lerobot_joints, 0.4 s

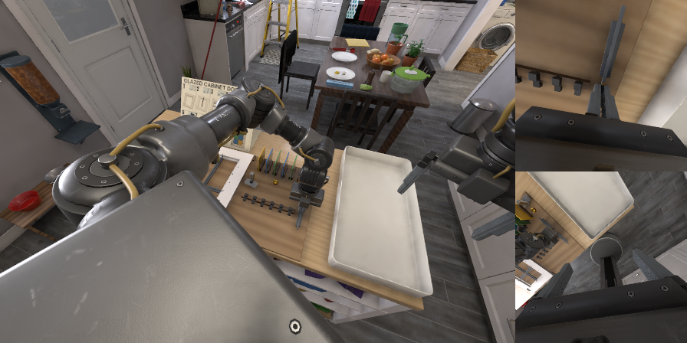R joints 145 -4 -133 106 -31 42 -159, 457 -25 1304, 0 0 -100, 0 -100 0, 110. L joints 79 29 -113 94 -61 -12 3, 489 231 929, 0 -1 -100, 48 -87 1, 4. Torso joints 921. Base. Head 48 50. Camera 102 58 1613, 43 48 -77, 74 -67 0
{"right_j1.pos": 144.5, "right_j2.pos": -4.3, "right_j3.pos": -133.2, "right_j4.pos": 105.6, "right_j5.pos": -30.6, "right_j6.pos": 41.5, "right_j7.pos": -159.0, "right_grip.pos": 100, "left_j1.pos": 78.8, "left_j2.pos": 29.2, "left_j3.pos": -113.4, "left_j4.pos": 94.1, "left_j5.pos": -61.3, "left_j6.pos": -11.7, "left_j7.pos": 2.9, "left_grip.pos": 4, "t1.pos": 921.1, "forward.pos": 0.0, "left.pos": 0.0, "turn_left.pos": 0.0, "pan.pos": 48.1, "tilt.pos": 50.0}

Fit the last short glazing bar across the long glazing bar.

{"right_j1.pos": 144.6, "right_j2.pos": -4.4, "right_j3.pos": -133.1, "right_j4.pos": 105.5, "right_j5.pos": -30.7, "right_j6.pos": 41.8, "right_j7.pos": -159.0, "right_grip.pos": 100, "left_j1.pos": 84.7, "left_j2.pos": 38.9, "left_j3.pos": -112.3, "left_j4.pos": 104.5, "left_j5.pos": -65.7, "left_j6.pos": -10.1, "left_j7.pos": 14.8, "left_grip.pos": 0, "t1.pos": 919.9, "forward.pos": 0.0, "left.pos": 0.0, "turn_left.pos": 0.0, "pan.pos": 48.0, "tilt.pos": 49.9}
